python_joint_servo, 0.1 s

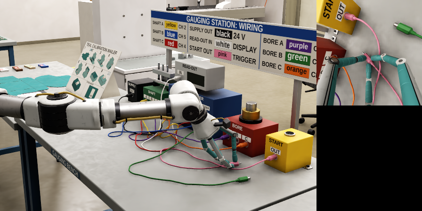R joints 105 59 -89 42 -80 59 -20, 833 -587 864, 58 1 -82, -82 0 -58, 14, tips 0 -15 200, 11 5 199, -12 5 199. Torso joints 185. Base. Camera 98 -1719 1447, 38 88 -28, 92 -40 -1
arm.servo_j([1.825, 1.021, -1.548, 0.728, -1.398, 1.028, -0.353])
arm.gripper.move(0.014)
arm.move_thumb(0.000, -0.015, 0.200)
arm.move_index(0.011, 0.005, 0.199)
arm.move_middle(-0.012, 0.005, 0.199)
torso.move(0.185)
base.move(0.000, 0.000, 0.000)

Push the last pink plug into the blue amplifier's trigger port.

arm.servo_j([1.811, 1.013, -1.551, 0.716, -1.400, 1.016, -0.354])
arm.gripper.move(0.000)
arm.move_thumb(0.000, -0.007, 0.197)
arm.move_index(0.002, 0.001, 0.196)
arm.move_middle(-0.003, 0.001, 0.196)
